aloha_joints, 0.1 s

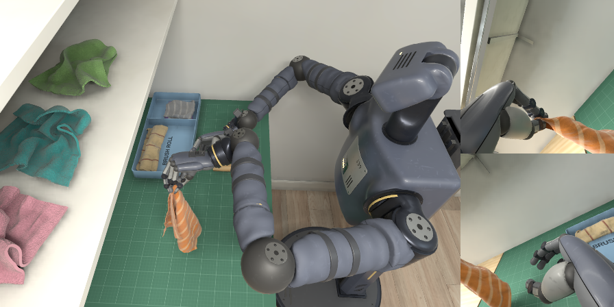R joints 50 62 -74 115 -3 -17 150, 557 -122 961, 25 91 -34, 96 -26 0, 24, tips 15 28 124, 23 66 125, 6 66 125, -10 41 65, -21 39 60. L joints 107 23 -98 109 37 -100 73, 597 91 1129, 44 44 -79, -89 9 -44, 0, tips 14 -39 125, 24 -47 125, 7 -49 125, -10 -43 56, -22 -42 51. Torso joints 680. Base. Camera 425 547 1840, 3 -63 -78, -100 -5 0
[1.867, 0.396, -1.704, 1.905, 0.650, -1.747, 1.273, 0.00, 0.014, -0.039, 0.125, 0.024, -0.047, 0.125, 0.007, -0.049, 0.125, -0.010, -0.043, 0.056, -0.022, -0.042, 0.051, 0.879, 1.076, -1.292, 2.001, -0.056, -0.296, 2.619, 0.25, 0.015, 0.028, 0.124, 0.023, 0.066, 0.125, 0.006, 0.066, 0.125, -0.010, 0.041, 0.065, -0.021, 0.039, 0.060, 0.680, 0.000, 0.000, 0.000]

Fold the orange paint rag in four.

[1.867, 0.475, -1.670, 1.978, 0.677, -1.646, 1.220, 0.00, 0.017, -0.057, 0.119, 0.022, -0.041, 0.122, 0.006, -0.043, 0.122, -0.010, -0.043, 0.056, -0.021, -0.042, 0.051, 0.915, 1.081, -1.326, 1.971, -0.029, -0.228, 2.597, 0.25, 0.015, 0.028, 0.124, 0.023, 0.066, 0.125, 0.006, 0.066, 0.125, -0.010, 0.041, 0.066, -0.021, 0.040, 0.060, 0.680, 0.000, 0.000, 0.000]
